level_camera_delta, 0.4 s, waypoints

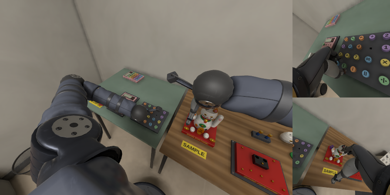R 195 331 258, 0 100 0, 67 0 74, 96, tips 15 -12 123, 21 106 124, 4 106 125, -13 107 122, -28 104 102. L -41 564 402, -1 100 3, 23 3 -97, 13, tips 15 -27 124, 15 -66 126, 6 -44 74, -10 -40 66, -22 -39 60. Base. Camera 601, 0 69 72, 100 0 0

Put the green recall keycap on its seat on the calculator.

R500500500 L500509500499500500499t500500500i500500500m500500500r500500500l501499500 B500500500
